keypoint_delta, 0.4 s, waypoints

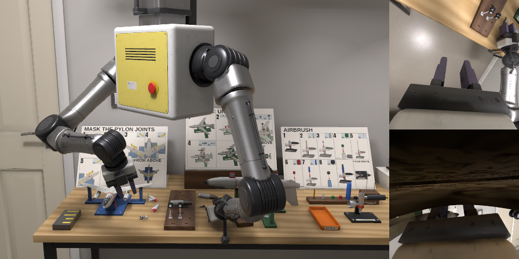R 77 617 1343, -25 50 83, -94 10 -34, 30. L -211 438 1128, 20 92 34, 94 -28 21, 31. Base. Camera 643, 0 21 98, 100 0 0

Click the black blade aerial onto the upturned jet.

R539431460 L552534600522501464520496506 B500500500
